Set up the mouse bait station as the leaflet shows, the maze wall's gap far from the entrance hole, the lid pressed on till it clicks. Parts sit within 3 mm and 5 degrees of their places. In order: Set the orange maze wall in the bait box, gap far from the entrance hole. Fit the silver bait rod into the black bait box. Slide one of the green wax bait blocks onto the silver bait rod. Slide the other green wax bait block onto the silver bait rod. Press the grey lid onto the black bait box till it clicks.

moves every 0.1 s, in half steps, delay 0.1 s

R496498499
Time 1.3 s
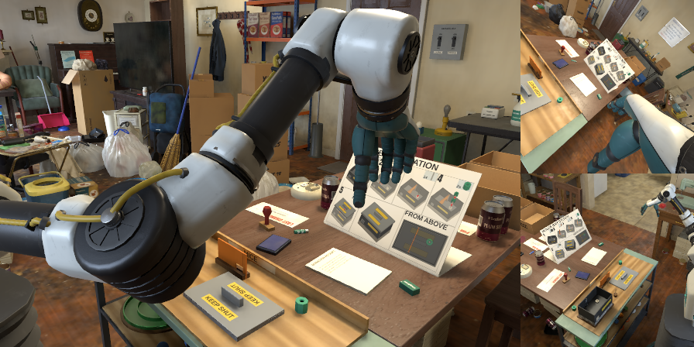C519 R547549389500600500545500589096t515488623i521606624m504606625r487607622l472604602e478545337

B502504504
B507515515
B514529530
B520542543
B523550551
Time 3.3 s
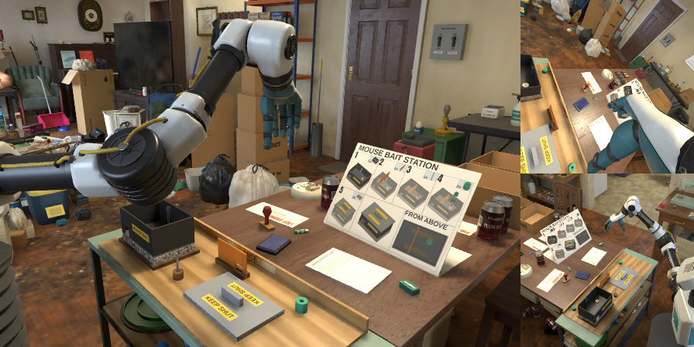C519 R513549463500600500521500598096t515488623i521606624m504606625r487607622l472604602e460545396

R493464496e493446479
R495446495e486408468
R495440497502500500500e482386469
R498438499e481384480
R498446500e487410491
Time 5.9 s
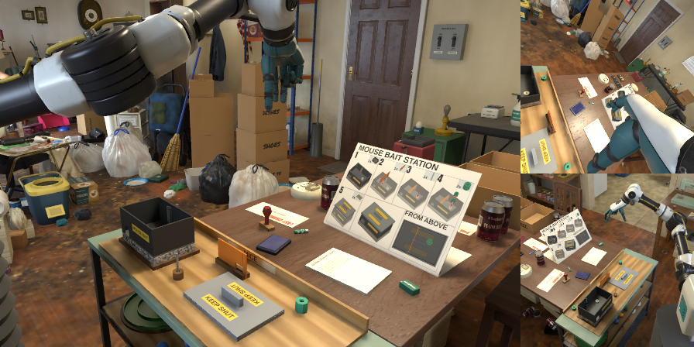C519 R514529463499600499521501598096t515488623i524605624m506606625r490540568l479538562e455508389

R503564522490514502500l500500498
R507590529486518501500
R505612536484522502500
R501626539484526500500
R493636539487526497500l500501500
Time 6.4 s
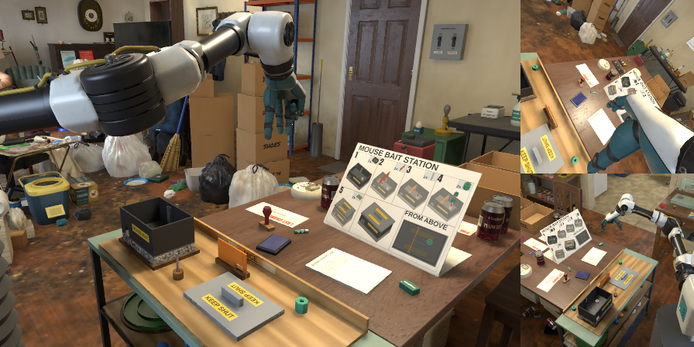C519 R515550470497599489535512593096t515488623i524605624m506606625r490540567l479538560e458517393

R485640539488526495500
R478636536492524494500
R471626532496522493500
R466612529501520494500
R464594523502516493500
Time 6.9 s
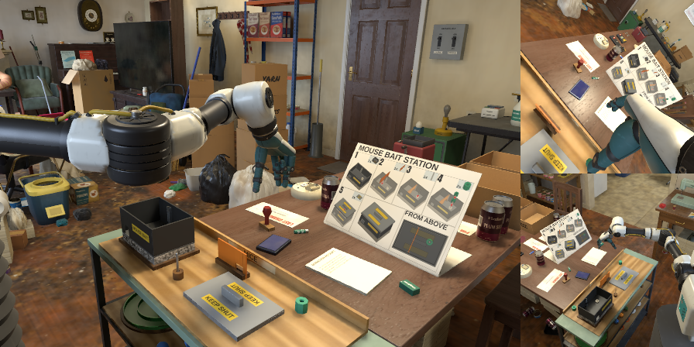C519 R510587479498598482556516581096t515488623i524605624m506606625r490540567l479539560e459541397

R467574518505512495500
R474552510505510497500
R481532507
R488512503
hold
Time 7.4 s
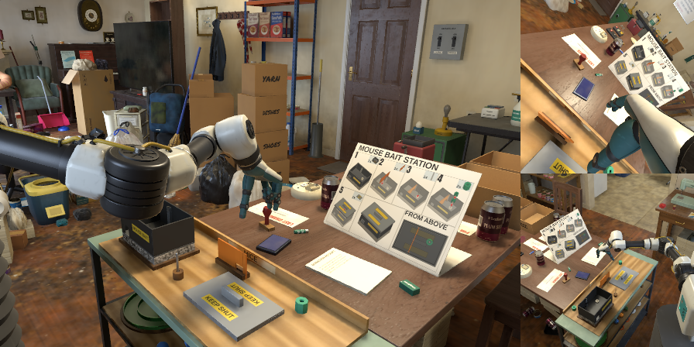C519 R505600483498599485562512577096t515488623i524605624m506606625r490540567l479539560e457550396

hold
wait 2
R496494499
R495492497
hold
hold
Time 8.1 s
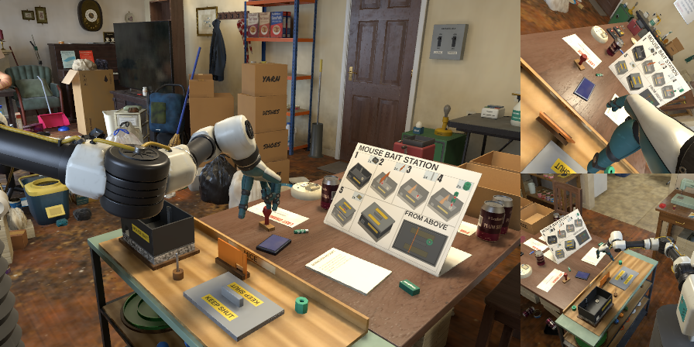C519 R505600482499599485562512577096t515488623i524605624m506606625r490540567l479539560e457550396

R496496499
hold
R496498499t500504501i500494501m500495500
R486508501501504498500t500512501i500485501m500488500
R470522505506506499500t500511501i500486501m500488500
R451542510510510498500t500513500i500489500m500488500
R438560515514514497500t500512500i500489500m500488500
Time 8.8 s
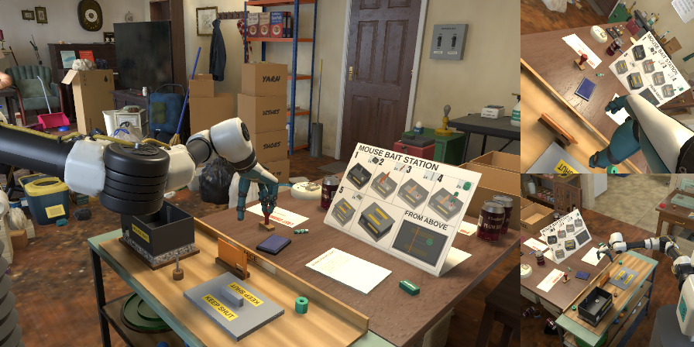C519 R502602483499599487564511576082t515498624i524592626m506596625r490540567l479539560e458547394

R434572516516516498500t500513500i500489500m500488500
R442570514516514498500t500514500i500489500m500488500
R459558510512510497500t500512500i500488500m500488500
R475542506508508498500t500510500i500488500m500488500
R488522503t500509500i500487500m500488500
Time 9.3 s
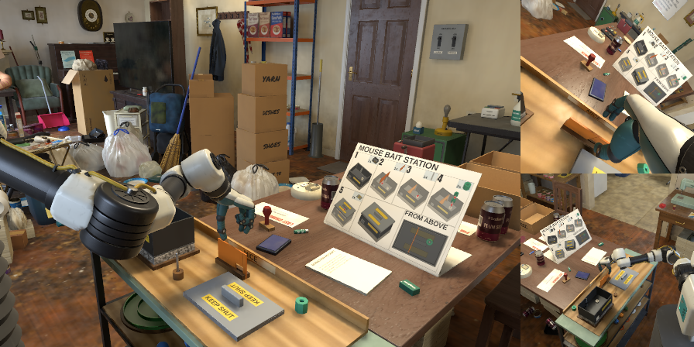C519 R489619487500600498572501569047t515516624i524577626m506579625r490540567l479539560e451567391

Rt500509500i500494500m500489500
Rt500509500i500495500m500495500
Rt500503500m500496500
Rt500503500
Rt500504499i499497499m500496499r500500499l500500499
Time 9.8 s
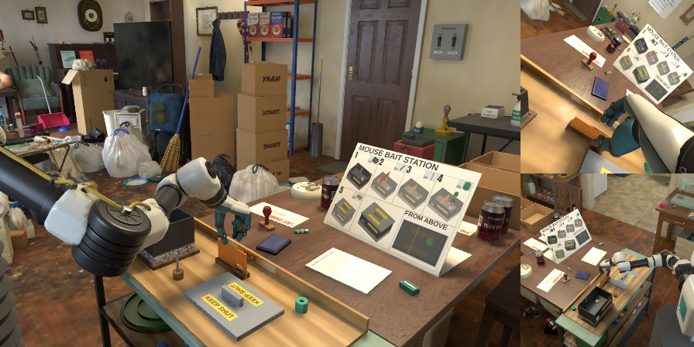C519 R488622487500600500574500568022t515528624i524564626m506565625r490540567l479539560e448572392

Rt500502500i500500499m500499500
R498498500
Ri500501500
Rl500500501
hold
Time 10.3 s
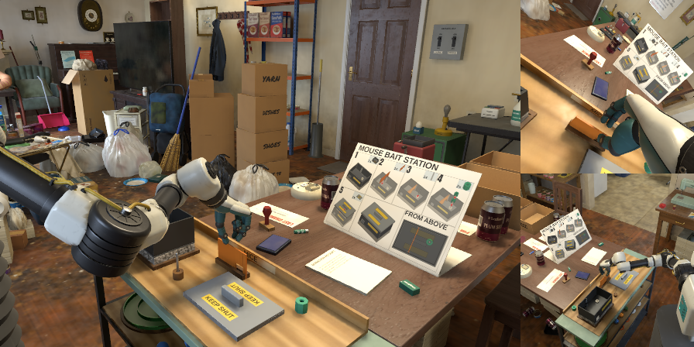C519 R488622487500600500574500568018t515530624i524564625m506563625r490540566l478539559e448573392

hold
R500508500
R500518500
R500526500
R498526500t500505500i500496500m500495500
R498526500
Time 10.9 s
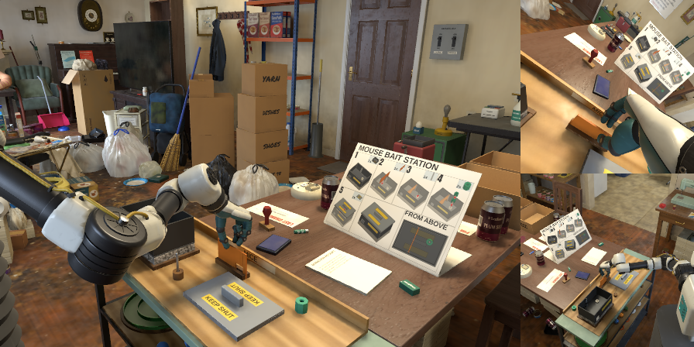C519 R488626487500600500574500568018t515530624i523563625m506563625r490540566l478539560e446576393

R496520501t500505500m500495500
R496512501t500505500i500496500m500494500
R498504499t500505500m500495500
Rt500505500i500496501m500494500
Rt500505500i500496501m500495500
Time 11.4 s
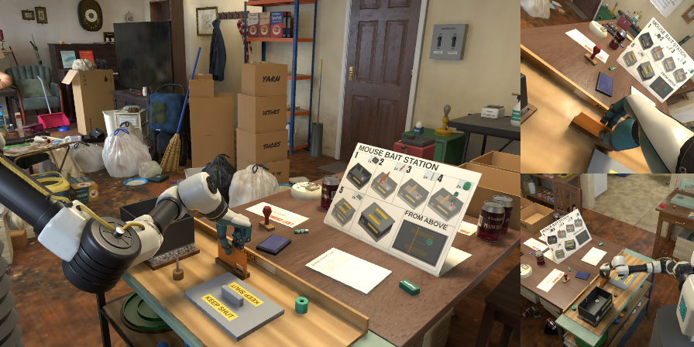C519 R488631487500600500574500568004t515537625i523557625m506555626r490540566l478539560e442581394

Rt500500499i500495500m500499499
Rt500504499i500498499m500497498
R498498500t500509497i500497498m500496497r500501499l501500499
R498488500t501514496i499497498m500494497r500500497l501500497
R498470500t501514495i499495498m499493497
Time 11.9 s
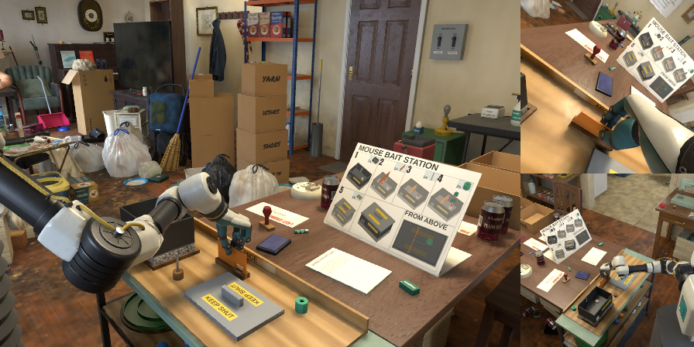C519 R488631487500600500574500568000t515539625i524554625m506554626r490540565l479539560e442581394

R497446503500494500500r500500497
R495428505500482500500r500500497l501500497
R488414517500470500500t501512496
R479406532500464502500r500500497
R467406549500462502500r500500497l500500498
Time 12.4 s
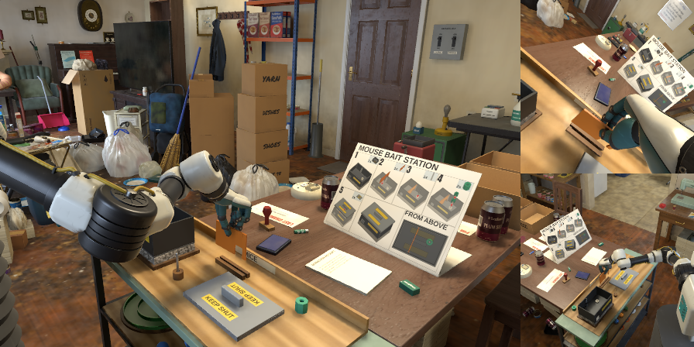C519 R487616490500600500563500577000t515540624i524555625m506553626r491540561l479539555e451566391

R455412562500460500500
R445426569500460500500r499501498l500500498
R435436571500460500500
R426446567500460500500
R418454561500460500500r500501499l500501499
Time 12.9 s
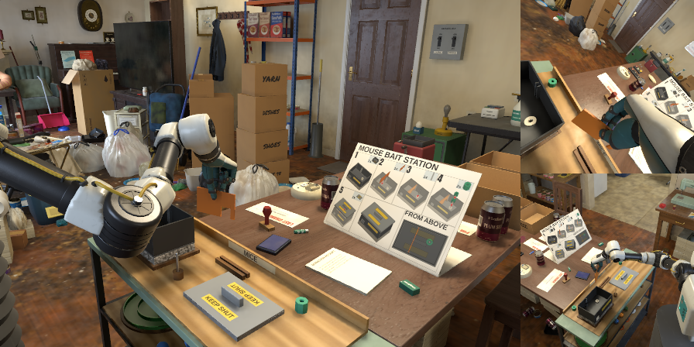C519 R474597506500600500533500594000t515540624i524555625m506553626r490540558l479540553e450572405

R415464549500460500500
R408470538500460500500
R406480527500460500500r500501499l500501499
R402488519500460500500
R401498516500460500500
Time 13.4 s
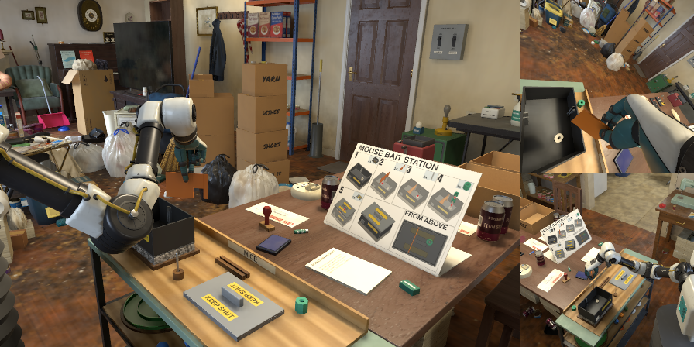C519 R452590516500600500499500600000t515540624i524555625m506553626r490541557l478541552e439584426

R400504514500460500500r499502499
R407516514500462500500
R417528516500464502500
R440534514500470502500
R463534509500478500500
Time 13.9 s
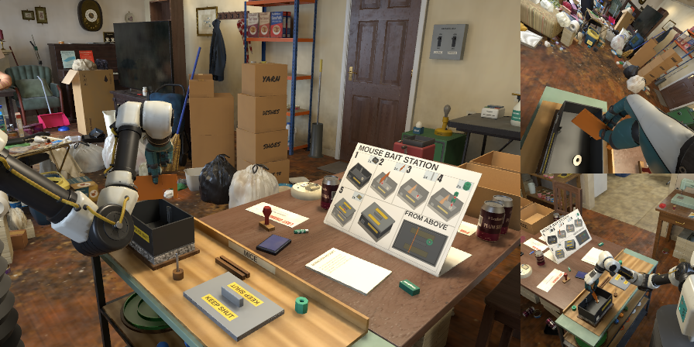C519 R430594520500600500466500594000t515540624i524555625m506553626r490543556l478541551e425592436

R482524504500486500500
hold
R498500499
hold
hold
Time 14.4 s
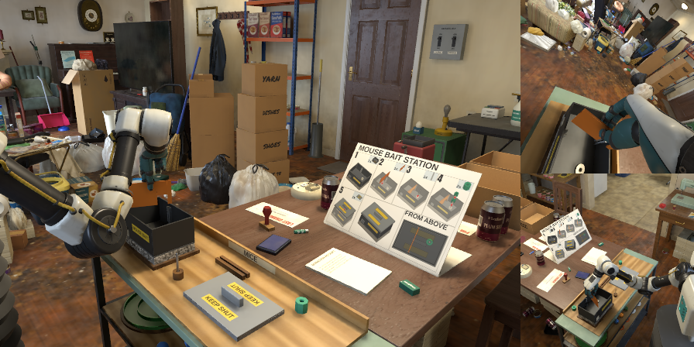C519 R427599521500600500458500591000t515540624i524555625m506553626r490543556l478541551e421595437

hold
R497506497506494499500
R499514494510488500500
R498518492508488500500
R499514496504490501500
R498508499500488500500
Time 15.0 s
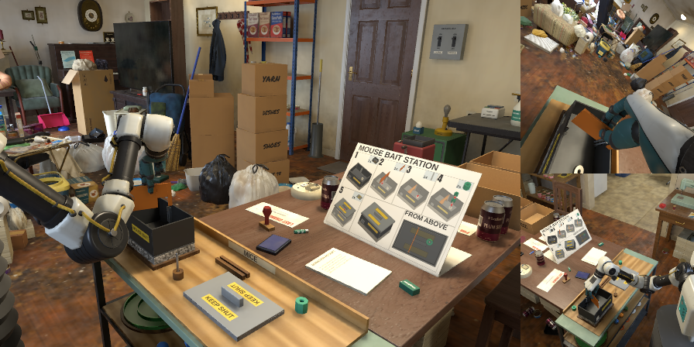C519 R427602521500600505453496588000t515540624i524555625m506553626r490543556l478541551e423596433

R496502501500482500500
R496500501500472500500
R498500499500466500500
R500500498500468500500
R500500498500476500500
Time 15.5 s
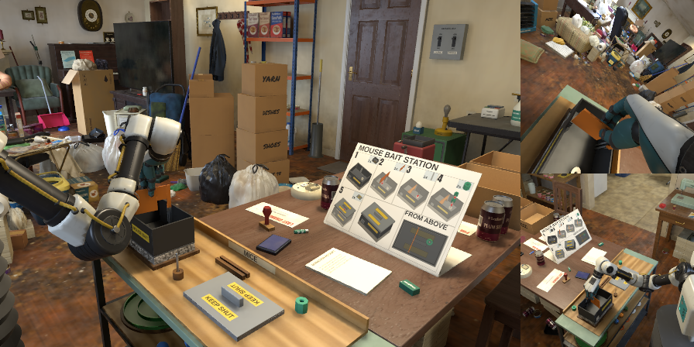C519 R426604521499600505437496577000t515540624i524555625m506553626r490543556l478541551e424594435

R498506499500486500500
R498512499500492500500
R498516499
R500518498
R498510499
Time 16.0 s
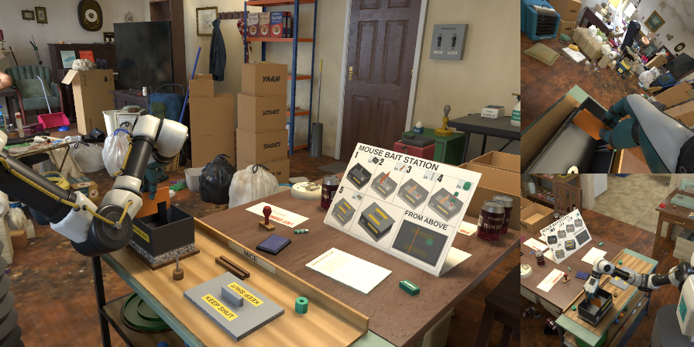C519 R427607521498600504427495569000t516540624i524555625m506553626r490543556l478541551e425593436

hold
hold
hold
hold
R498514499
R498532499500500502500
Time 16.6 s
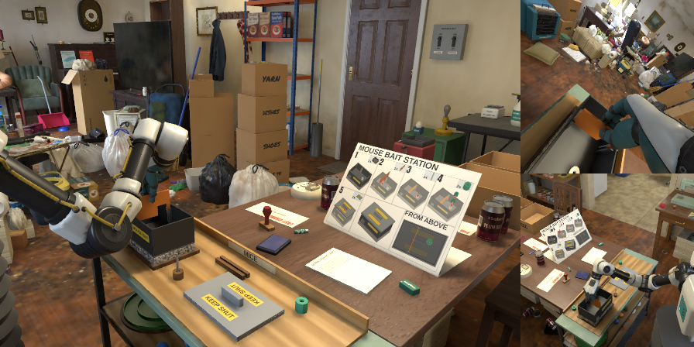C519 R427608521498600504428495569000t516540624i524555625m506553626r490543556l478541551e424593436

R498546499
R498546500
R498544499
R498536499t500509497i499496498m500495497
R498520499t500503499i500498499m500498499
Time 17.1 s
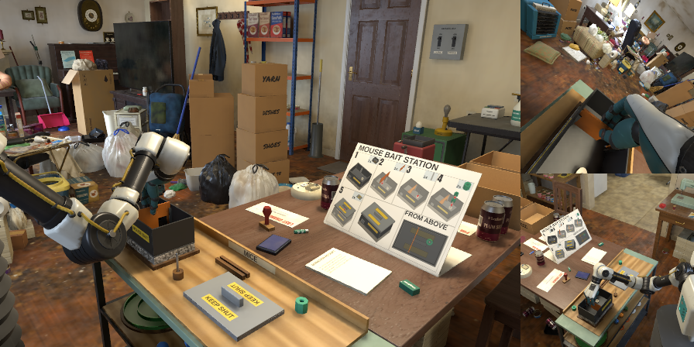C519 R427619521497600504428495569000t516540624i524555625m506553626r490543556l478541551e421596434

R498506499t500499500i500501500m500501500
Rt500497500i500503500m500503500
Rt500495500i500505500m500505500
Rt500489499i501512500m500512499r500498504l500499502
Rt500491500i500508500m500509500r500499503l501498505
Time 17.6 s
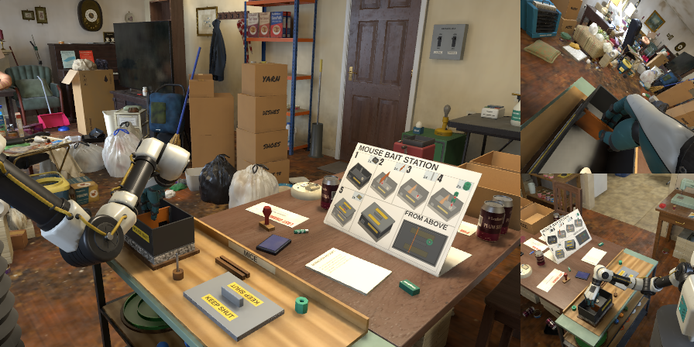C519 R426622521497600505428495569005t516537625i524557625m506556626r490543556l478541551e420597433

Rt500495500r500498507l500499504
Ri499500500r500500504
R498494499r500499503l500500502
R498484499r500500502
R500472498r500500502
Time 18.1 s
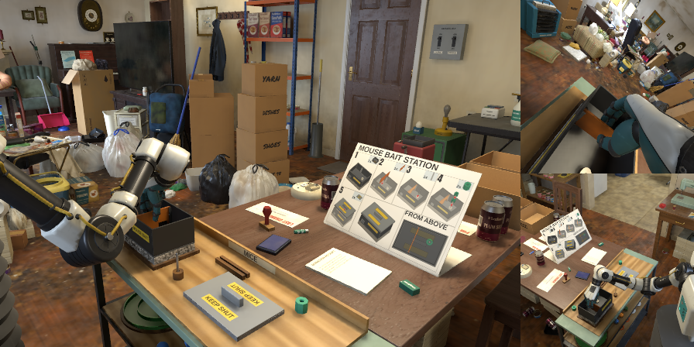C519 R426622521497600505428495569021t516529624i524565625m506565626r490541562l478540556e420597433

R500458498r500500502l501500502
R498450499r500500502
R496452501
R498462500r500499501l500500501
R498478499r500499501
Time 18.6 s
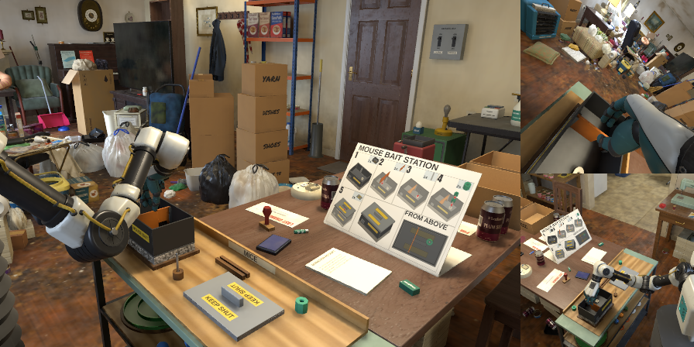C519 R426612521497600505428495569021t516529624i524565625m506565626r490541565l479540558e423594435

hold
Rl501499501
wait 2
Rt499499500i500502501m500499499
Rt499490502i499512503m500492494
Rt499476502i497526502m499481477
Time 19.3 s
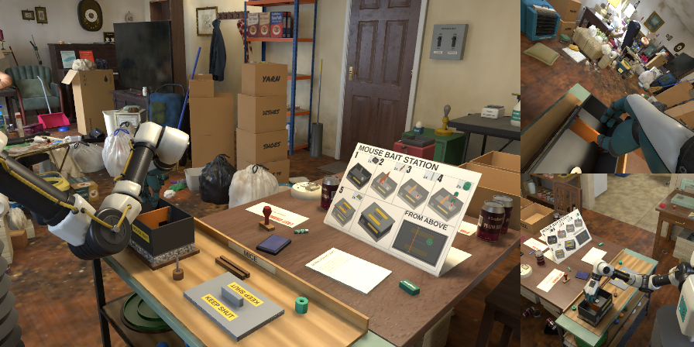C519 R427611521497600505428495569022t515528625i524566626m506564625r490540566l479539560e424594435

Rt500465500i494533499m500480461
Rt501470497i495529496m500488462
Rt501480496i496517496m501496475
Ri496507498m501500487
Rm500500493
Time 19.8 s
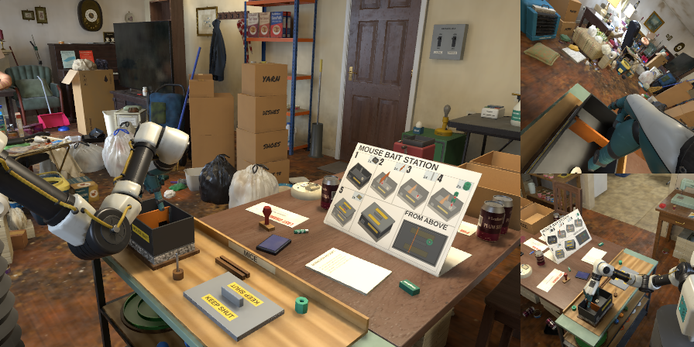C519 R427611521497600505428495569069t515490624i518605624m506543580r490540566l479539560e424594435

hold
R504492491500498500500t499516501i499489501
R512488474500494500500i500482502
R526482453498488499500t500515501i500483502
R537480433498484499500t500512500i500486500
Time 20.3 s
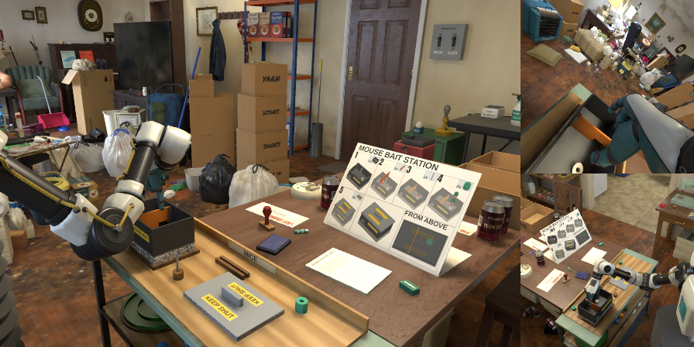C519 R428610518497600504426495567050t515502624i515592625m506544574r490540566l479539560e426593433

R548478418498480499500t500513500i500489500
R552480409500476498500t500514500i500489500
R553486405498476499500t500511500i500488500
R553494403498476499500t500509500i500488500
R554506407498476499500t500508500i500488500
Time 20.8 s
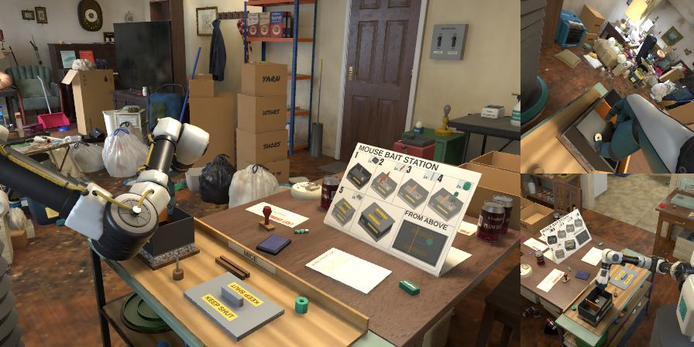C519 R441606497498600502415498552024t515519625i515574626m506543574r490540566l479539560e445578413

R553520411498476499500t500509500i500494500
R545538423498478499500t500503500i500495500
R533556441498480499500t500504500
R519560460498482499500t500503499i500495499
R509552479498486499500t501510497i501489497m500500498r500500498l500501498
